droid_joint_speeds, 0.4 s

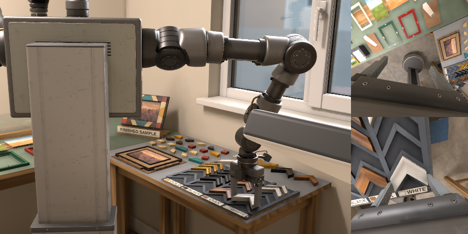R joints 41 94 -117 121 -17 -27 -31, 113 -525 32, -1 0 -100, -80 -60 1, 87. L joints 134 15 -133 76 -74 48 142, 588 235 498, 0 0 -100, 0 -100 0, 110. Torso joints 855. Base. Camera -1146 -184 619, 97 -8 -23, -8 -100 2

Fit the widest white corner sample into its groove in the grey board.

[-0.01, -0.02, -0.01, -0.01, 0.03, 0.00, 0.00, 0.30, 0.00, 0.00, 0.00, 0.00, 0.00, 0.00, 0.00, 0.00, 0.000, 0.000, 0.000, 0.000]
